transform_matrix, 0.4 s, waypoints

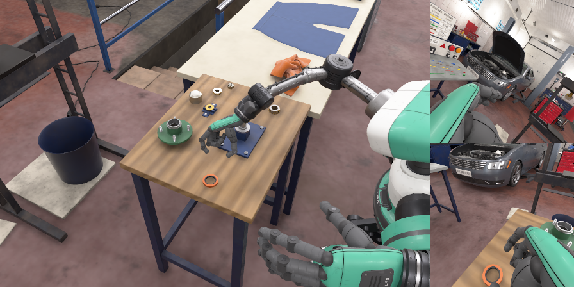R 632 -45 958, 0 56 -83, 100 1 0, 35, tips 16 12 114, 16 81 114, 6 44 74, -10 40 66, -21 39 60. L 401 382 1323, 73 -64 -25, -68 -71 -17, 96, tips 15 12 123, 21 -106 124, 4 -106 125, -13 -107 122, -28 -104 102. Base. Camera 440 675 1763, 19 -68 -71, -97 -25 -1
right matrix: -0.010 1.000 -0.001 0.632 0.830 0.009 0.558 -0.045 0.558 0.005 -0.830 0.958; gripper: 0.035; thumb: 0.016 0.012 0.114; index: 0.016 0.081 0.114; middle: 0.006 0.044 0.074; ring: -0.010 0.040 0.066; little: -0.021 0.039 0.060
left matrix: 0.072 -0.682 0.728 0.401 -0.291 -0.712 -0.639 0.382 0.954 -0.166 -0.250 1.323; gripper: 0.096; thumb: 0.015 0.012 0.123; index: 0.021 -0.106 0.124; middle: 0.004 -0.106 0.125; ring: -0.013 -0.107 0.122; little: -0.028 -0.104 0.102
base: 0.000 0.000 0.000

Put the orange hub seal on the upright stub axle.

right matrix: -0.131 0.989 -0.066 0.646 0.872 0.146 0.466 -0.037 0.471 0.004 -0.882 0.908; gripper: 0.037; thumb: 0.015 0.011 0.113; index: 0.015 0.082 0.113; middle: 0.006 0.044 0.075; little: -0.021 0.039 0.059
left matrix: 0.076 -0.682 0.727 0.401 -0.291 -0.713 -0.638 0.382 0.954 -0.163 -0.252 1.323
base: 0.000 0.000 0.001
